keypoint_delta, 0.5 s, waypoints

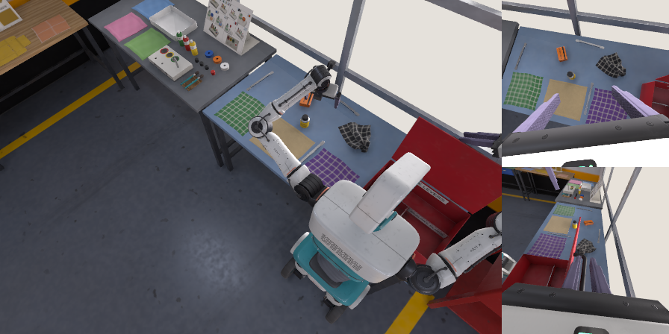R 773 1053 681, -53 60 59, 73 -2 68, 22. L 233 1060 916, 16 93 34, 90 0 -43, 128. Base. Camera 1489, -7 87 48, 100 8 0

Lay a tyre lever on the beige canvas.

R500472500478444522478446522 L500500500 B500500500
